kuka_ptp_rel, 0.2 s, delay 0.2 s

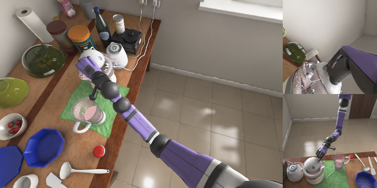R joints 27 17 103 5 -35 -19, 592 -325 1050, 55 -53 -64, 68 -16 71, 0, tips 22 45 80, 18 50 119, 6 36 86, -9 31 78, -20 32 71. Torso joints 275. Base. Camera 216 -56 1534, 11 -38 -92, -96 -27 0

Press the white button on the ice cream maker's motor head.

PTP_REL {A1 -2.83, A2 -0.71, A3 4.61, A4 3.97, A5 -3.65, A6 -2.61}
